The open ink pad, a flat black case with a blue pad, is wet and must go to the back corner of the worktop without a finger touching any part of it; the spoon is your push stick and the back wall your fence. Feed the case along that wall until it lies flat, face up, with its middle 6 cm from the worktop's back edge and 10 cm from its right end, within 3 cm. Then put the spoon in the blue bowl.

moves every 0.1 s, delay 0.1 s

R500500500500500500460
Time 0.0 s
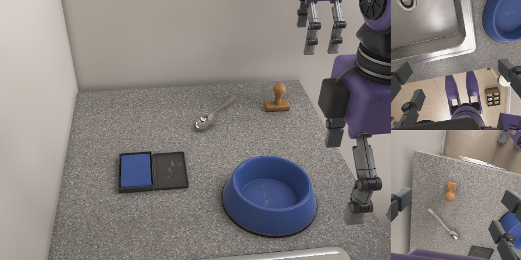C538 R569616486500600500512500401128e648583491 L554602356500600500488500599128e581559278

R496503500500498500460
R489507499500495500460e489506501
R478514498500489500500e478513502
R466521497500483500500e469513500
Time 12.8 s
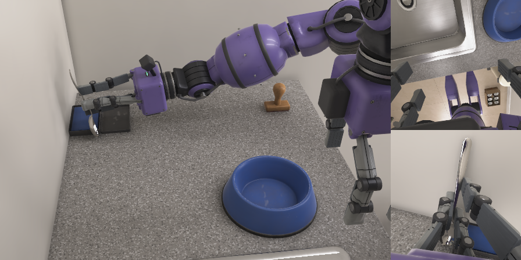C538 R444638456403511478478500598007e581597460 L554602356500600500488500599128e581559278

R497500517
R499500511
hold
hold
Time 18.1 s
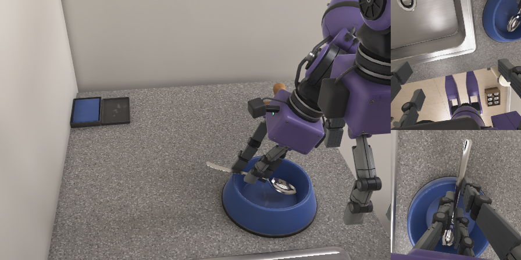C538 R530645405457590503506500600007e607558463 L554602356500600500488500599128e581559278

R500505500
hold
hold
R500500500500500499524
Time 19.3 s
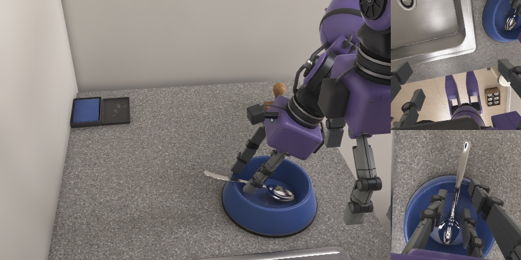C538 R530648405457590503506500600031e606558462 L554602356500600500488500599128e581559278

R507483500
R509475499
R510466499
R509461499
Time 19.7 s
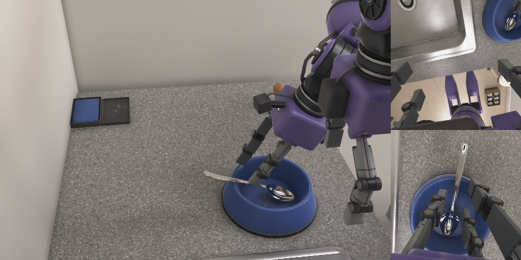C538 R533641404457590503506500600033e610559465 L554602356500600500488500599128e581559278

R508459500
R507459500
R505466500
R504477500
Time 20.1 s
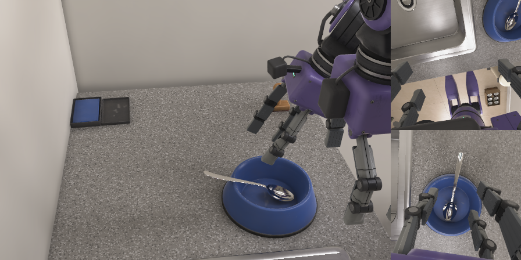C538 R537623404457590502506500600060e616559469 L554602356500600500488500599128e581559278

R501489500
R500497500
R500500500
hold
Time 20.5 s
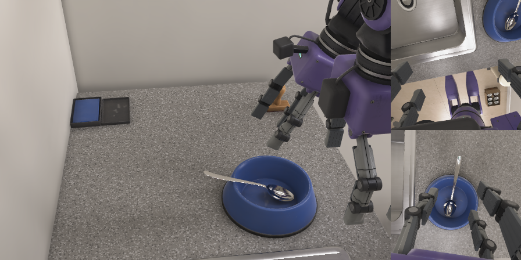C538 R538617404457590503506500600060e617558468 L554602356500600500488500599128e581559278

hold
hold
hold
hold
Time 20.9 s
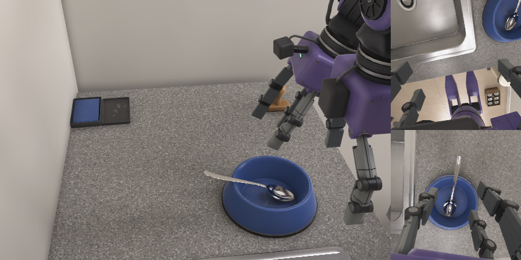C538 R538617404457590503506500600060e617558468 L554602356500600500488500599128e581559278

hold
hold
hold
hold
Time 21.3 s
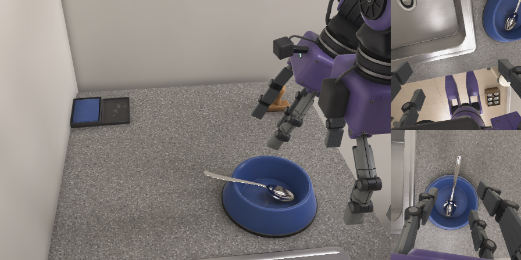C538 R538617404457590503506500600060e617558468 L554602356500600500488500599128e581559278

done
